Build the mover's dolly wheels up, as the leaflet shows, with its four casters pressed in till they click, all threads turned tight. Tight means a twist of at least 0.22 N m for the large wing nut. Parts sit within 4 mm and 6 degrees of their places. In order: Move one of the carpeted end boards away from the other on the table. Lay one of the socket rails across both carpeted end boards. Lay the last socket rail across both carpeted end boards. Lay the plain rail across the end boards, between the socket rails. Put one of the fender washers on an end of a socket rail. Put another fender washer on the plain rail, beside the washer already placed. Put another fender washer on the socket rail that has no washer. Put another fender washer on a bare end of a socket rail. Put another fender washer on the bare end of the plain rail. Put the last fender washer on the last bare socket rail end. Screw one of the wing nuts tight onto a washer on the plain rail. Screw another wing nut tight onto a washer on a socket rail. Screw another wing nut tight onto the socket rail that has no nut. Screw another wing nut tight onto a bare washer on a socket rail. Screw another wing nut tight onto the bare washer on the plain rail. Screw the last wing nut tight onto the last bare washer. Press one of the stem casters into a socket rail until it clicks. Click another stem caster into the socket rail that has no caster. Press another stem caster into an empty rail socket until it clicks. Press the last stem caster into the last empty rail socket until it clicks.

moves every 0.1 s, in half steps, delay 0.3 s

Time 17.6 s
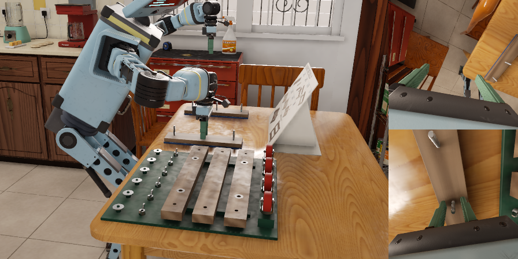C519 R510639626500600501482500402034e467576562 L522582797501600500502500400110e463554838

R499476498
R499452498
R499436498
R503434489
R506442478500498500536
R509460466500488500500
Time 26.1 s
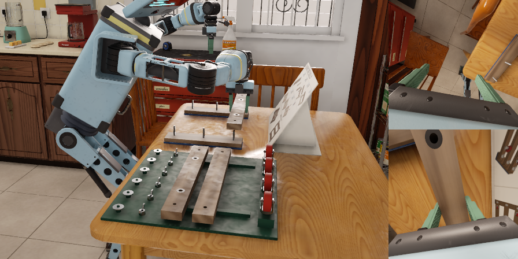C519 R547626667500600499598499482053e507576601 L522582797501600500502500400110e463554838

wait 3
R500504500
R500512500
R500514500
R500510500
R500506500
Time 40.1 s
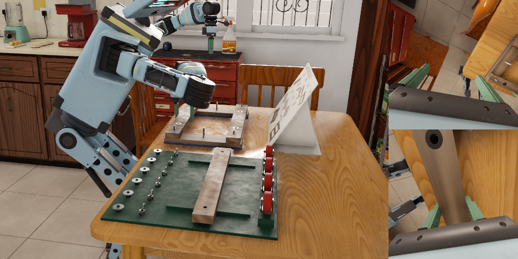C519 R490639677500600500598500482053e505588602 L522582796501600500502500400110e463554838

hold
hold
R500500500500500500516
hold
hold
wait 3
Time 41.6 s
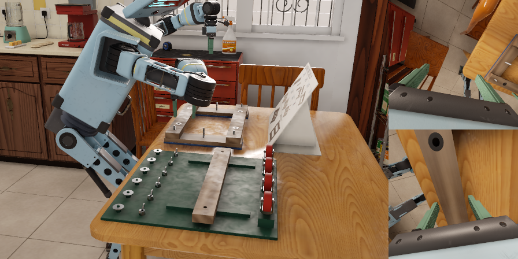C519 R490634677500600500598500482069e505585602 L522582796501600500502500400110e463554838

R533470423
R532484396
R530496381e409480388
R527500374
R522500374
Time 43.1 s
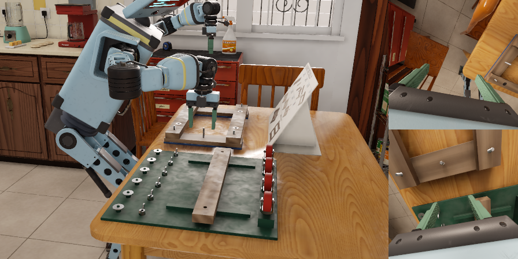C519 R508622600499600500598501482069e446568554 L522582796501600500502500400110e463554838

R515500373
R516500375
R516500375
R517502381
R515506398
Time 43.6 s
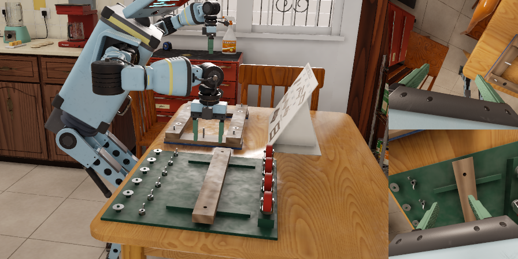C519 R512622566499600500598501482069e436565553 L522582796501600500502500400110e463554838

R514510417
R510514447
R506516474
R504512491
hold
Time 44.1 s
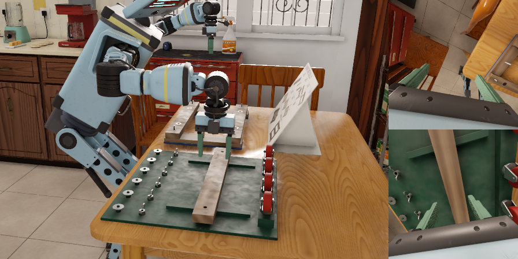C519 R515623536499600500598501482069e441567554 L522582796501600500502500400110e463554838

hold
hold
hold
R501512502
R500524500
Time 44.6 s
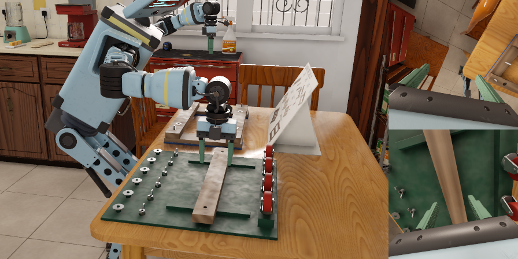C519 R516625532499600499598501482069e442567554 L522582797501600500502500400110e463554838

R500542500
R500550500
R501548502
R500540500
R500532500
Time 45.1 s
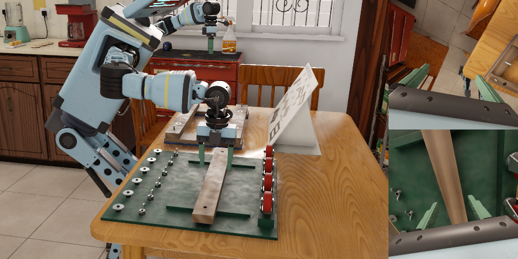C519 R516630532499600499598501482069e443568554 L522582796501600500502500400110e463554838

R500524500
hold
R500504500
hold
R500500500500498500470
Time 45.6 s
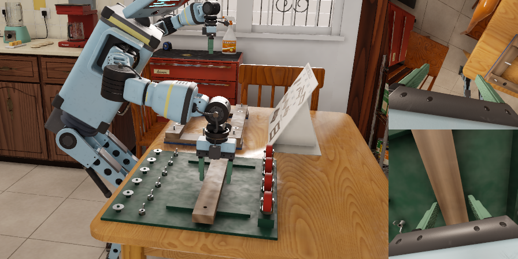C519 R516640533499600499598501482069e444570554 L522582796501600500502500400110e463554838

hold
R500500500500500500500
hold
hold
hold
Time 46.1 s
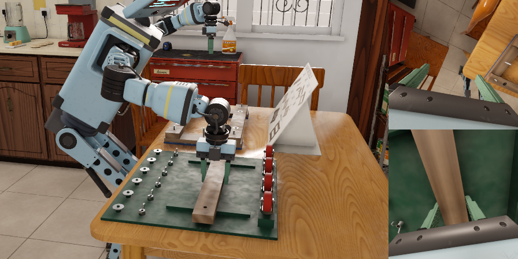C519 R516640533499600499599501483054e444570554 L522582796501600500502500400110e463554838

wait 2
R500488500
R500472500
R500448500
R498430505
R499430523
R502442545
R503462576
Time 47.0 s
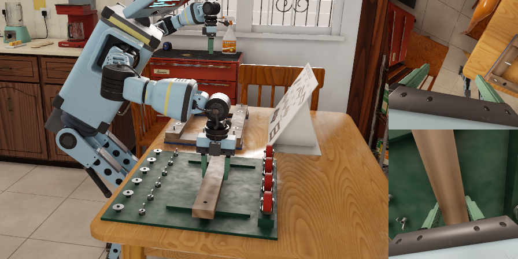C519 R516635533499600499598501482053e443569554 L522582796501600500502500400110e463554838

R502478604
R501490623
R501496627
R503498631
R504500632
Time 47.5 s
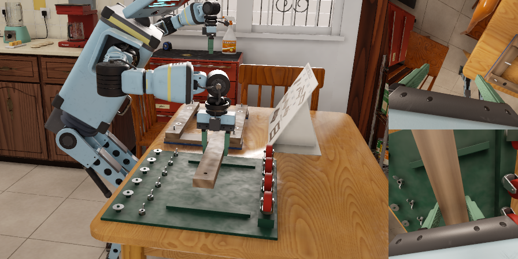C519 R516622548499600498598500482053e440566553 L522582796501600500502500400110e463554838

R502500633
R501500632e553518510
R501500632e566520516
R504498632e576524522
R504500632e584524529
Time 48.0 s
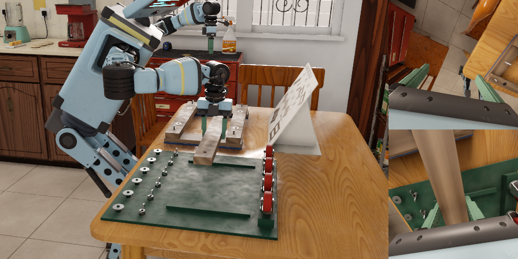C519 R517622583500600499598500482053e446569554 L522582796501600500502500400110e463554838

R504498632
R501498632
R501498632
R501498632
R503498631
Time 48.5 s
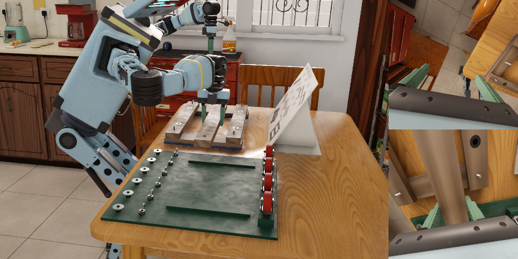C519 R518622618500600499598500482053e467575561 L522582796500600500502500400110e463554838

R503500631e591512591
R503502626e582490592
R501506606e564488583
R501512584e545500569
R499518553e524510544
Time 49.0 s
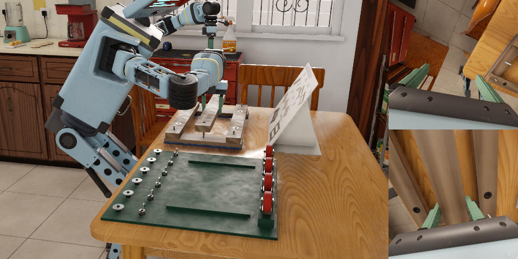C519 R518622653499600499598500482053e493582582 L522582796501600500502500400110e463554838

R500518525e509510520
R499512507e501506502
hold
hold
hold
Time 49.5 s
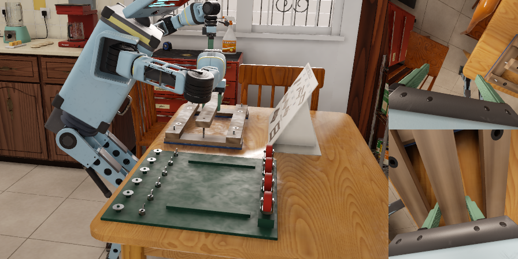C519 R518626672500600499598500482053e504582598 L522582797501600500502500400110e463554838

hold
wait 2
R500504500
R502510499
R502512499
R500510500
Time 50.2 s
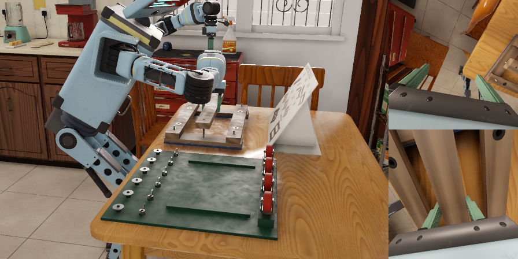C519 R518627672500600500598500483053e504582598 L522582796501600500502500400110e463554838

R500508500
R500506500
hold
hold
hold
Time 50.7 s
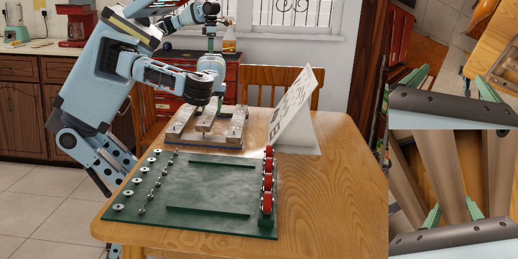C519 R519630672500600500598500483053e504584598 L522582796501600500502500400110e463554838

R500504500
R500512500
R500518500
R500522500
R497524499
R499522498
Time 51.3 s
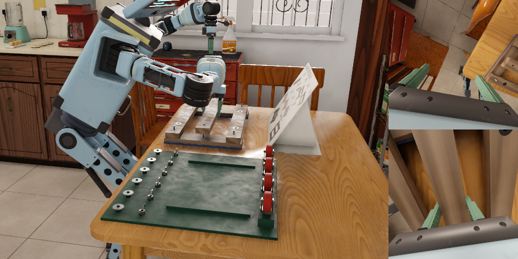C519 R519633672500600500598500483053e503585598 L522582796501600500502500400110e463554838

R500518500
R500514500
hold
R500500500
hold
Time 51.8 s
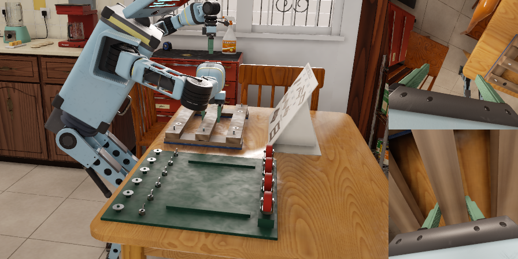C519 R518639672500600500598500483053e502588597 L522582796501600500502500400110e463554838

hold
R500502500500500500516
hold
hold
R498500501
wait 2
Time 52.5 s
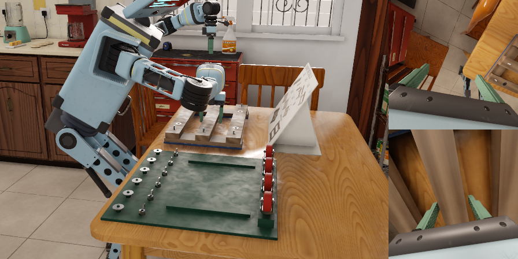C519 R519639672500600500598500483069e502589597 L522582796501600500502500400110e463554838

hold
R500488500
R500474500
R500452500
R497436495500500500476
R491434480
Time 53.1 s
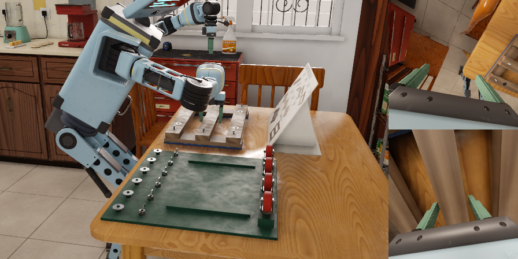C519 R518639672500600500598500483069e502588597 L522582796501600500502500400110e463554838

R482446459
R473464430e463470433
R465480407
R462492389
R461500380
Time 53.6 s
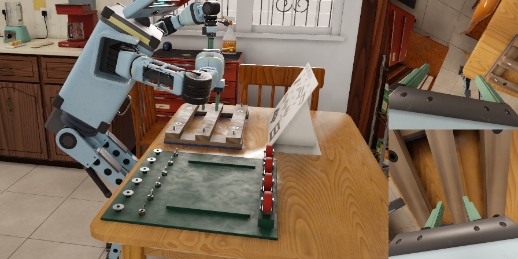C519 R516624668500600500598500483045e502581594 L522582797501600500502500400110e463554838

R465504378
R467504377
R464502376
R463500379
R459502379
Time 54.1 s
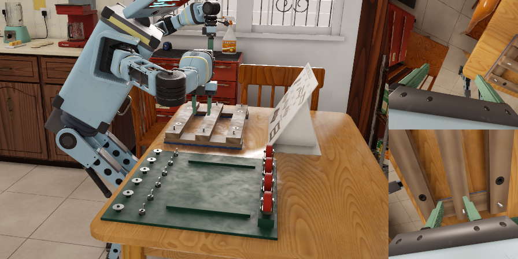C519 R507621639500600500598500482045e479577568 L522582796501600500502500400110e463554838

R453502382
R442502386
R434502392e352454501
R424502398
R415502407
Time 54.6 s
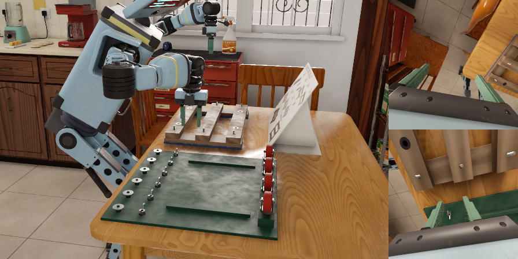C519 R496622606500600500598501483045e440566554 L522582796501600500502500400110e463554838

R411512421
R416522434e394472544
R436536451e427486533
R458546468e465494519
R480544484e491498505
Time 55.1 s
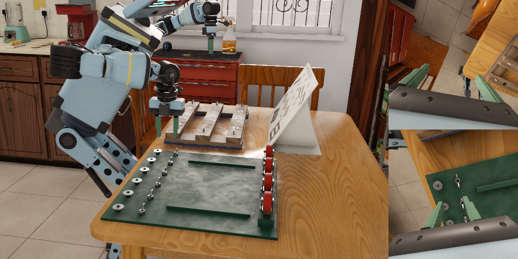C519 R475623581500600500598500482045e403554559 L522582796501600500502500400110e463554838

R493532495
R500516500
hold
hold
hold
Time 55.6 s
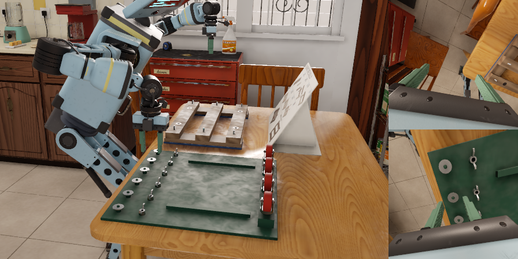C519 R465633573500600500598500483045e393552564 L522582796501600500502500400110e463554838

hold
R500506500
R500514500
R500524500
R500528500
R500524500
R500518500
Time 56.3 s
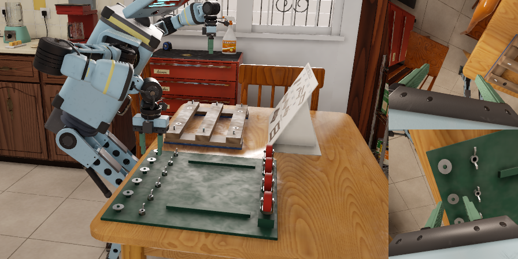C519 R465635573500600500598500482045e394552563 L522582797501600500502500400110e463554838

hold
hold
hold
R499500498500502500477
hold
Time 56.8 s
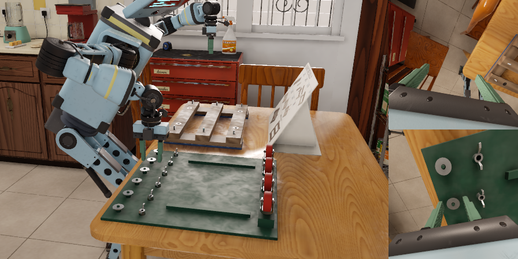C519 R465641573499600500598501482045e396553562 L522582796501600500502500400110e463554838

R500500500500500500500
hold
hold
hold
R500500500500500500493
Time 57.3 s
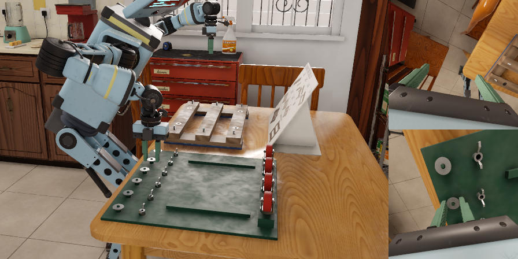C519 R465641573499600500598501482029e396553562 L522582796501600500502500400110e463554838

R500500500500500500504
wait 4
R500488500
R502474499e487502505
R505460497
R512450498
R527440503
R542432514
R557442533e550516475
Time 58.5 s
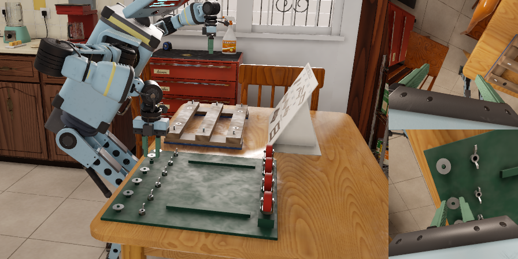C519 R465636573500600500598500482029e394553563 L522582796501600500502500400110e463554838

R567460555e575528466
R575482578e602532462
R578496596e624538464
R577500606
R574500610
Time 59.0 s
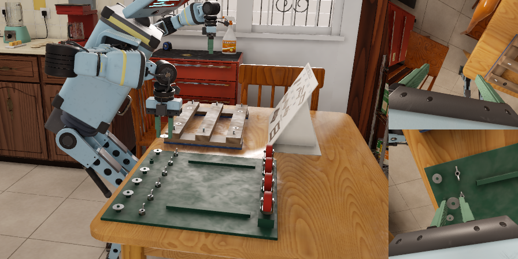C519 R477621579499600500598501482029e404555559 L522582797501600500502500400110e463554838

R570502612
R569500613
R568500616501500497500
R565500615e645538557
R563500616e637530571
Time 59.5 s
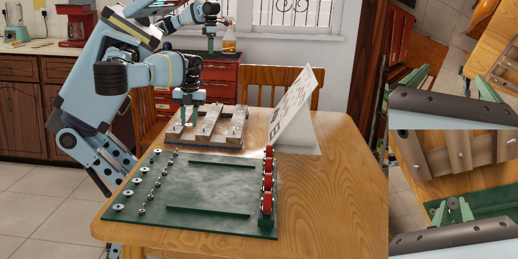C519 R497620607499600500598501482029e443567554 L522582796501600500502500400110e463554838

R563500616e627524581
R564500617e616520591
R563500616e603516601
R562500617e591508603
R561502615
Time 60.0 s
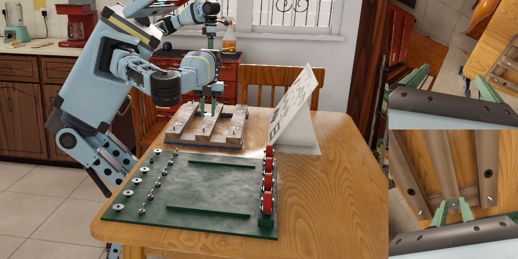C519 R515620638500600499598500482029e481577570 L522582796501600500502500400110e463554838

R562500617
R562498617
R563500616
R563500616
R563500616
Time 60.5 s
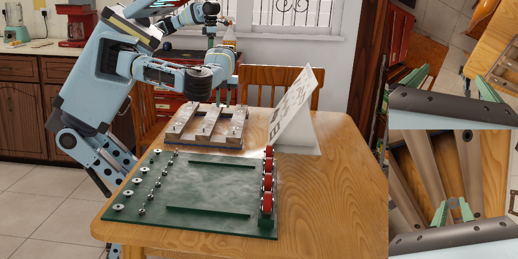C519 R532620669500600499598500482029e505579599 L522582796501600500502500400110e463554838

R561502610e518478625
R554502598
R543500579
R532500553
R522500531
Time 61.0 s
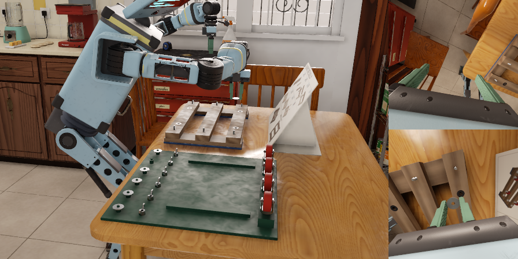C519 R549621700500600499598500482029e515576633 L522582797501600500502500400110e463554838

R511502512
hold
R502500499
hold
hold
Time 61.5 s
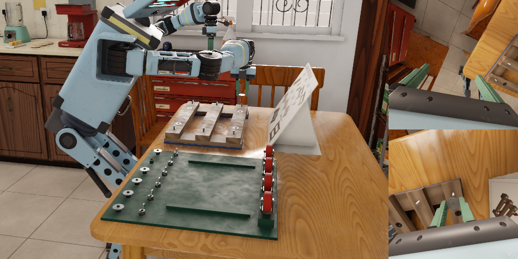C519 R556620714501600499598499482029e514573650 L522582797501600500502500400110e463554838

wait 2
R500512500
R500526500
R499540498501500502500
R499544498
R500534500
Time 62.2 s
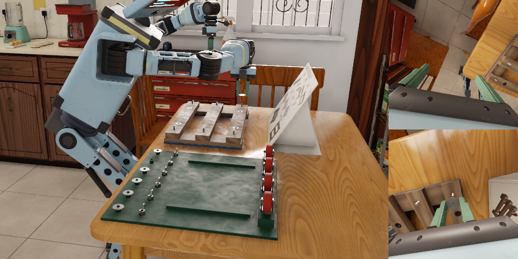C519 R556621714501600499598498482029e514574650 L522582796501600500502500400110e463554838

R500520500
R500510500
R500510500
hold
R500502500
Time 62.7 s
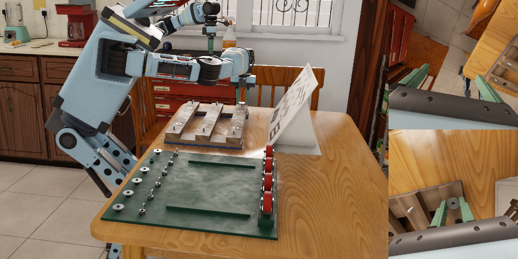C519 R556630714501600500598499482029e513579650 L522582796501600500502500400110e463554838

hold
hold
R500504500
R500510500
R500512500
R500510500500500500511
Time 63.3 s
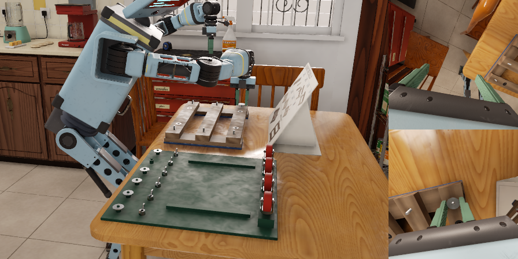C519 R556631713501600500598499482029e513580650 L522582796501600500502500400110e463554838

R500506500
hold
hold
hold
hold
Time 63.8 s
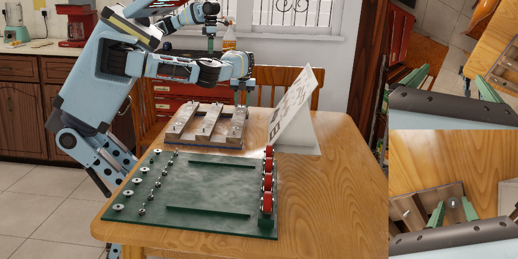C519 R556634713501600500598499482040e513581650 L522582796501600500502500400110e463554838

R500490500
R500476500
R499456498
R495444491500498500506e507466487
R485446472
R473458451
R459476425
R447490404
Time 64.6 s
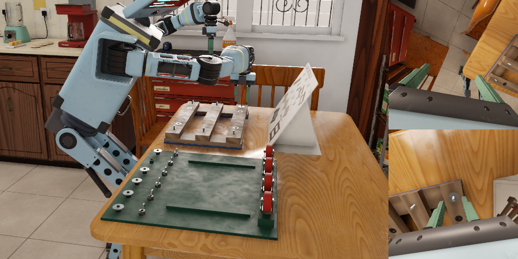C519 R556625713501600500598499483042e514576648 L522582797501600500502500400110e463554838

R442498390
R440502387e476512377
R439504385e467510381
R439504385e456508383
R442504386e447504387
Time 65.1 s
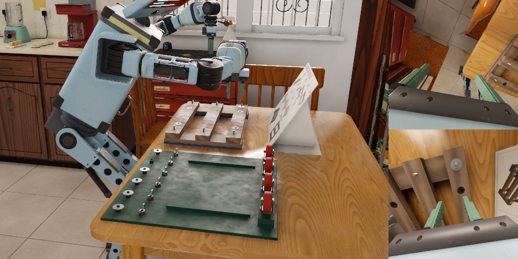C519 R544619692501600500598499483046e513578623 L522582796501600500502500400110e463554838

R442504386
R444504385
R444504385
R443504383
R443504383498502501500
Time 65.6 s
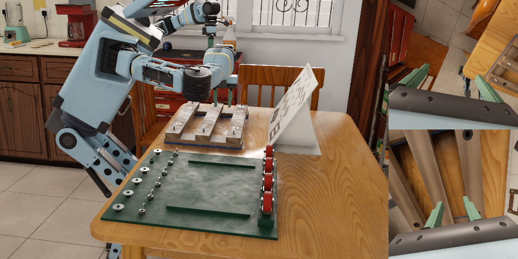C519 R528620662501600500598499483046e501579591 L522582796501600500502500400110e463554838

R443504383
R444504385
R444504385
R443502388
R441502389
